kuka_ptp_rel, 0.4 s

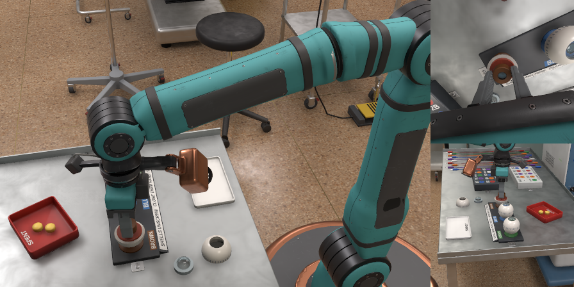R joints 18 -6 109 0 77 -166, 565 -169 930, 0 0 -100, -53 -85 0, 31. Camera 807 457 1655, -45 -64 -63, -82 57 1

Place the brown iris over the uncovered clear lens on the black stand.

PTP_REL {A1 -0.03, A2 0.14, A3 0.14, A4 0.00, A5 -0.17, A6 0.02}
GRIP(44.2)
